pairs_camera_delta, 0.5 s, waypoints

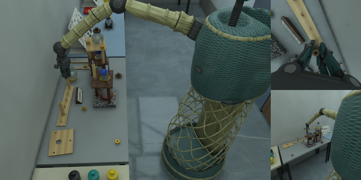R -505 -111 1675, -2 72 69, -74 -48 47, 16. Base. Camera 1972, 2 -72 -69

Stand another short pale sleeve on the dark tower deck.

position x=+68 y=-117 z=-134 rotation rx=-0.2 ry=+18.7 rz=+18.0 grip=-8 | base forward=+0 left=+0 turn_left=+0.0
